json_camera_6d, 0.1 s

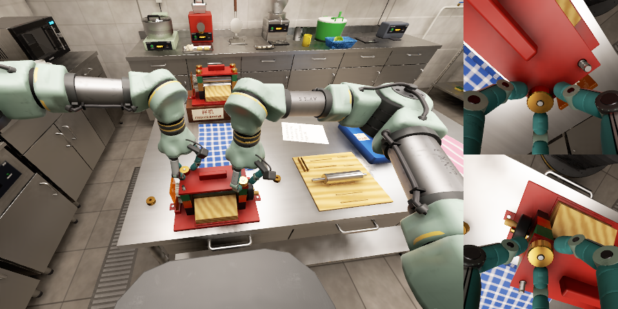R 32 71 519, 0 71 71, -100 1 -2, 34, tips 0 -25 147, 22 13 147, -22 12 147. L -140 44 547, 0 71 70, -8 70 -71, 34, tips 0 25 147, 22 -12 146, -21 -13 146. Base. Head -7 45. Camera 572, 0 -71 -71
{"right": {"position": [0.032, 0.071, 0.519], "rotation": [0.022, 0.706, -0.708, -1.000, 0.013, -0.017], "gripper": 0.034, "thumb": [0.000, -0.025, 0.147], "index": [0.022, 0.013, 0.147], "middle": [-0.022, 0.012, 0.147]}, "left": {"position": [-0.140, 0.044, 0.547], "rotation": [0.997, 0.059, -0.058, -0.082, 0.698, -0.711], "gripper": 0.034, "thumb": [0.000, 0.025, 0.147], "index": [0.022, -0.012, 0.146], "middle": [-0.021, -0.013, 0.146]}, "base": [0.000, 0.000, 0.000], "head": [-0.121, 0.778]}

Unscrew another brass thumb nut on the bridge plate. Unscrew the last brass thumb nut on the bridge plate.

{"right": {"position": [0.032, 0.071, 0.519], "rotation": [0.026, 0.706, -0.708, -1.000, 0.016, -0.020], "gripper": 0.032, "thumb": [0.000, -0.023, 0.146], "index": [0.020, 0.012, 0.147], "middle": [-0.020, 0.011, 0.147]}, "left": {"position": [-0.141, 0.044, 0.547], "rotation": [0.997, 0.058, -0.057, -0.081, 0.698, -0.711], "gripper": 0.033, "thumb": [0.000, 0.023, 0.147], "index": [0.020, -0.012, 0.146], "middle": [-0.020, -0.012, 0.146]}, "base": [0.000, 0.000, 0.000], "head": [-0.120, 0.779]}
